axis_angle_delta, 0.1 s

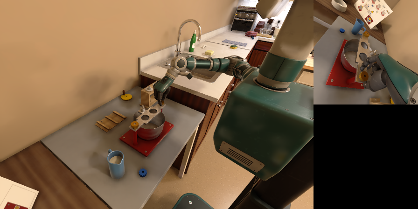R 465 -108 154, 1 0 -100, 17 99 0, 12, tips 1 28 124, 30 65 125, 7 45 69, -10 42 62, -22 41 56. Base. Camera 49 450 627, 51 -63 -58, -75 -66 7

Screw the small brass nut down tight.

position: 0.0 0.0 0.0; gripper: 0.0; thumb: 0.3 1.2 -0.1; index: -0.3 -1.1 -0.2; middle: 0.0 0.0 -0.1; ring: 0.0 0.0 0.0; little: 0.1 0.0 -0.1
base: 0.0 0.0 0.0
